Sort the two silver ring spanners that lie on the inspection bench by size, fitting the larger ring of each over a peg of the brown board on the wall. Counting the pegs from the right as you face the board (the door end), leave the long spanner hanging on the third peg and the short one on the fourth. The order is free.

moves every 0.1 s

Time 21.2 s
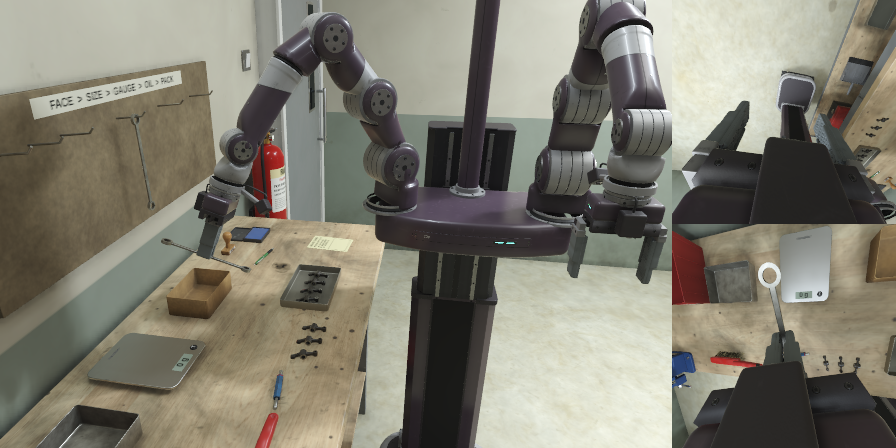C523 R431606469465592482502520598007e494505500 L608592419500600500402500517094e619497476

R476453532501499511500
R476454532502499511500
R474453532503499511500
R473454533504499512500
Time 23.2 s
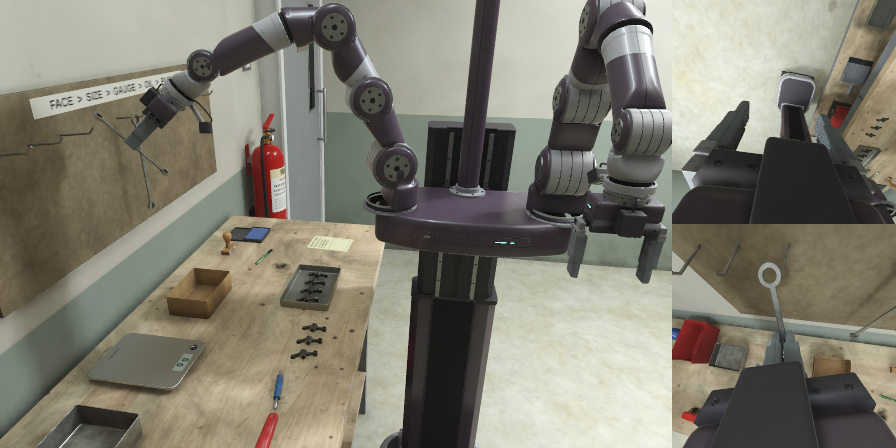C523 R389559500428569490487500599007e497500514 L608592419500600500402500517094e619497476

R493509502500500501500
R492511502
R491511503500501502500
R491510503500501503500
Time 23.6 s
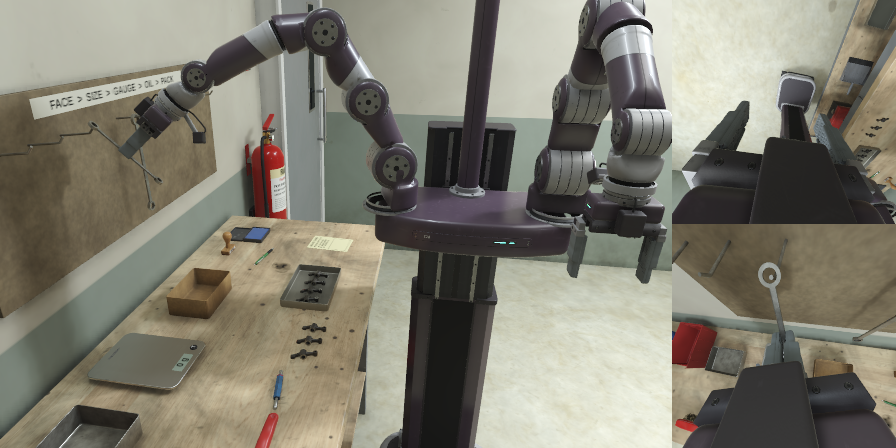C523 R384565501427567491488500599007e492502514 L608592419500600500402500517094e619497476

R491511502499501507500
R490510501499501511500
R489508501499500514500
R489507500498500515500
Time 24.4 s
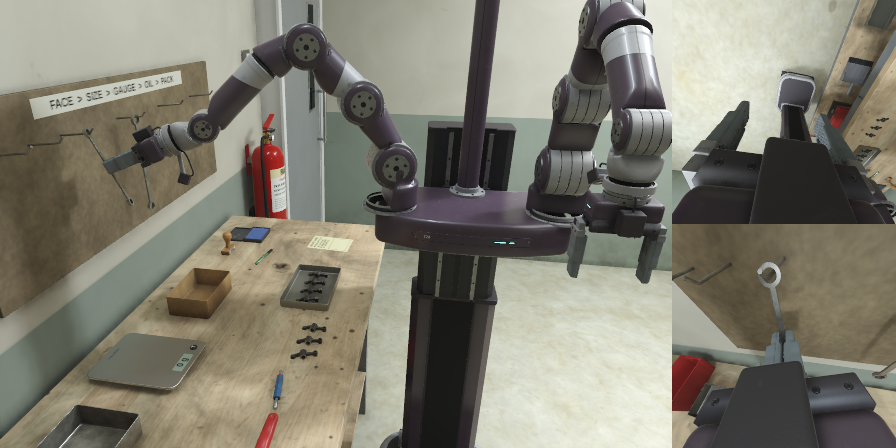C523 R373572500407535489488500599007e483509513 L608592420500600500402500517094e619497476

R487502501498501516500
R487502501498500516500
R488501500499500515500
R489501500499500513500
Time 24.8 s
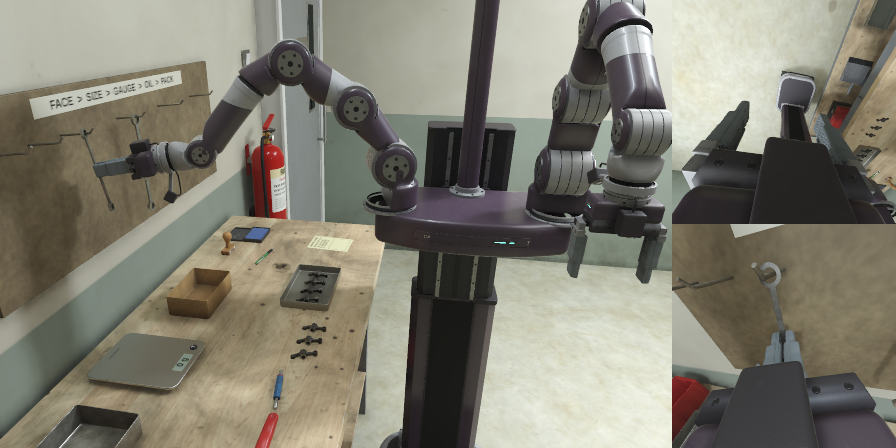C523 R367573500402516489489500599007e475517512 L608592419500600500402500517094e619497476

R491500501499500511500
R493500501499500509500
R497499501499500505500
hold
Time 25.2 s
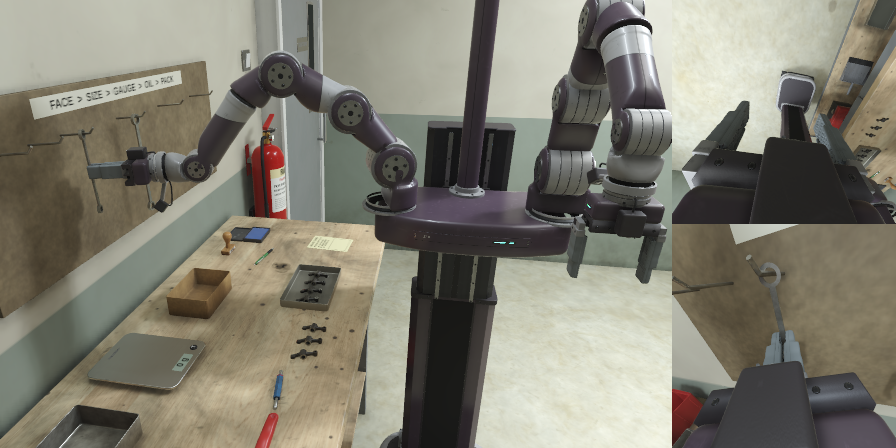C523 R363574500401503489489500599007e470523512 L607592419500600500402501517094e619497476

hold
hold
hold
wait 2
R502498500
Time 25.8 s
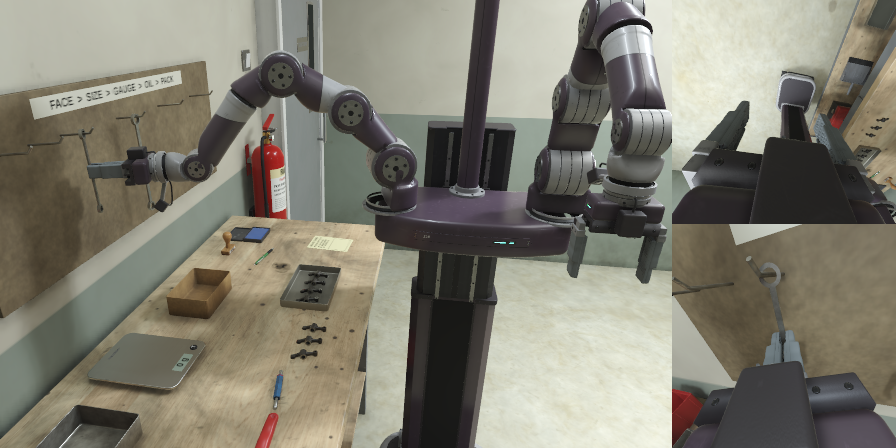C523 R364574500401503489489500599007e470523512 L608592419500600500402501517094e619497476

hold
hold
hold
R502500501
R502501501500500501529
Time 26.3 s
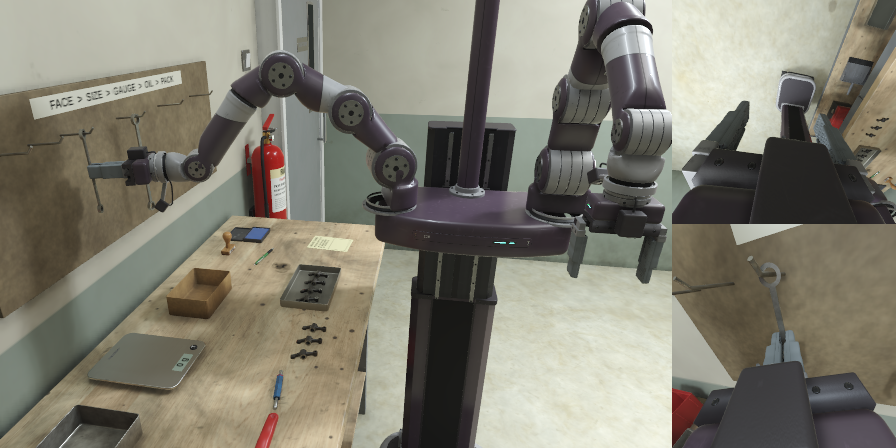C523 R364574500401503489489500599007e470522512 L608592419500600500402501517094e619497476

hold
R501499501
hold
R504499501
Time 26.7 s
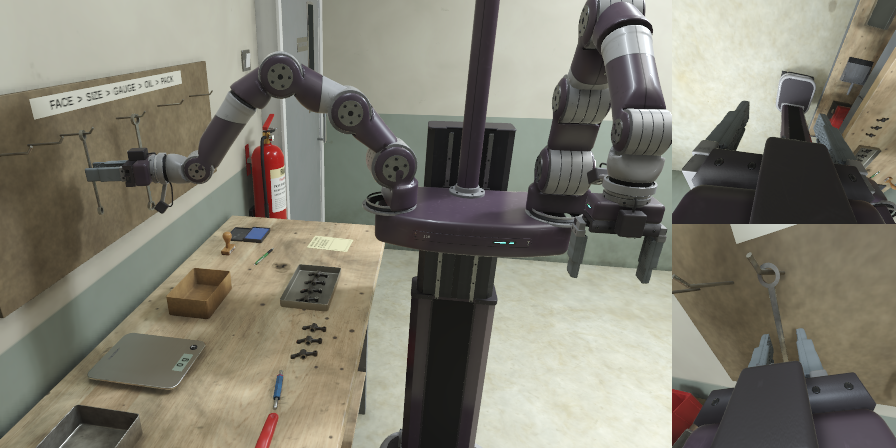C523 R364574500401503489489500599036e469523512 L608592419500600500402501517094e619497476

R517498502
R533497504
R546497505
R552498506e520478502 Le500501500
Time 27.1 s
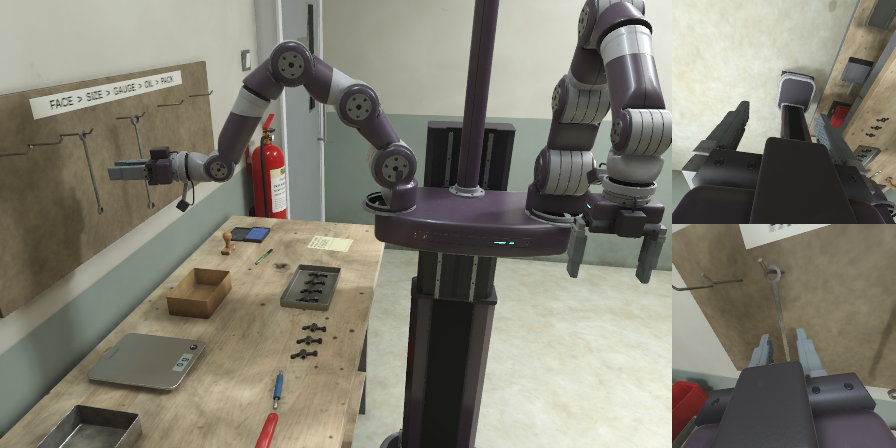C523 R379574502401503489489500599036e475517513 L608592419501600500402501517094e619497476

R550499506
R544500505
R536500504
R529500503
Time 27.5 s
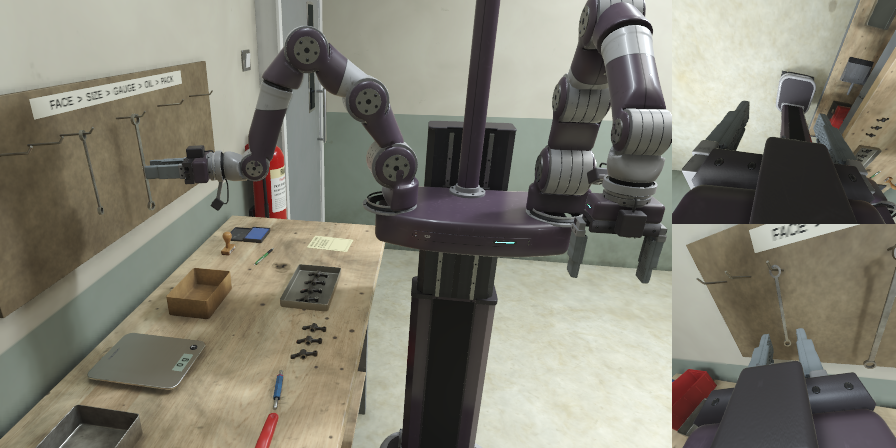C523 R396574504401503489489500599036e483511514 L608592420501600500402501517094e619498476

R517499502
R507499501
hold
hold
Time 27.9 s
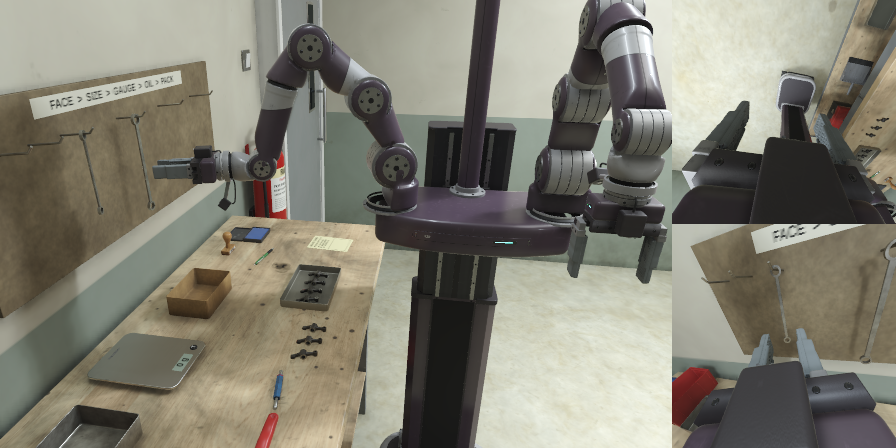C523 R399574504401503489489500599036e484510514 L608592419500600500402501517094e619498476

hold
hold
hold
hold
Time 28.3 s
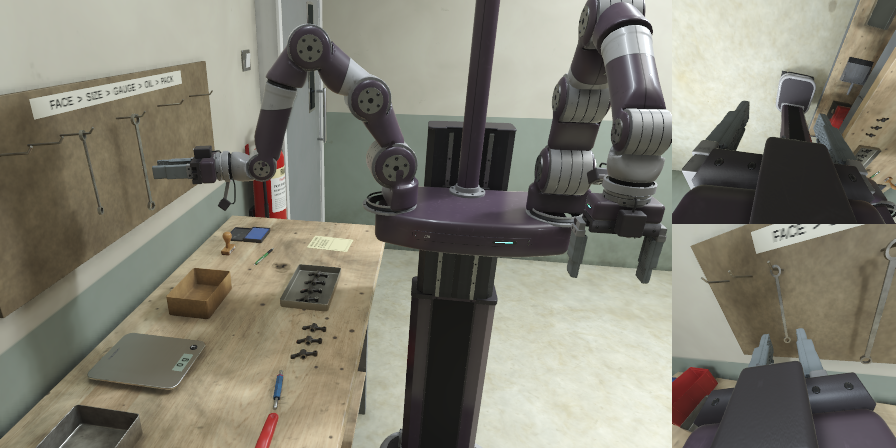C523 R399574504401503489489500599036e484510514 L608592419500600500402501517094e619498476

hold
hold
hold
hold
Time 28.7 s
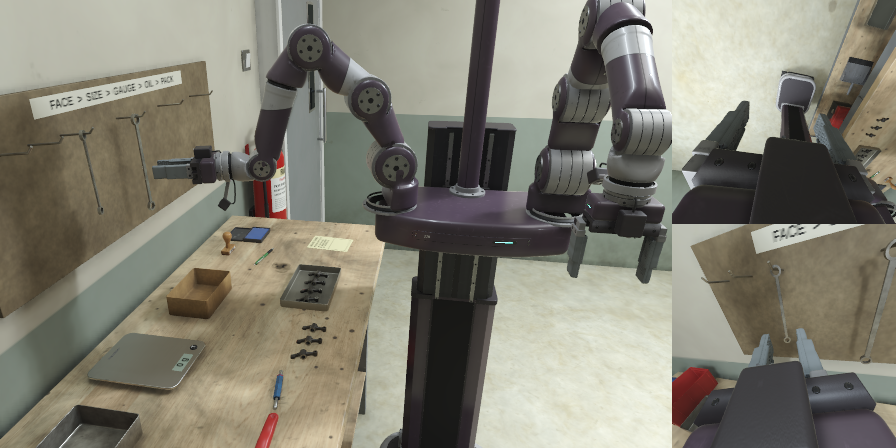C523 R399574504401503489489500599036e484510514 L608592419500600500402501517094e619498476

done
